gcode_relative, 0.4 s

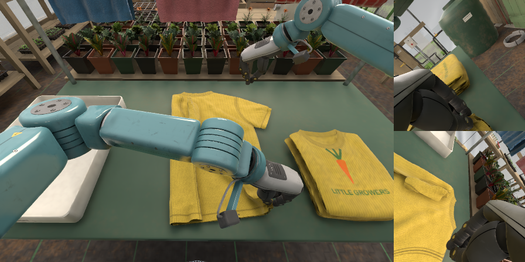R 667 -168 130, 12 -9 -99, 45 89 -3, 0, tips 12 42 122, 22 48 125, 3 51 125. L 319 -166 57, -5 -16 -99, -5 99 -16, 0, tips 16 -38 125, 21 -52 126, 5 -46 125. Base. Head 0 50. Camera 198 0 436, 64 0 -77, 0 -100 0

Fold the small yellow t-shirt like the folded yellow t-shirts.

T1 G91 G1 X-3.8 Y-20.6 Z-15.0 A1.0 B1.2 C0.4 S29.7
T1 M100 (thumb) -0.8 -22.3 0.8
T1 M100 (index) 0.6 20.7 0.6
T1 M100 (middle) -0.4 20.8 1.4
T2 G91 G1 X0.0 Y0.0 Z0.0 A0.0 B0.0 C0.0 S0.2
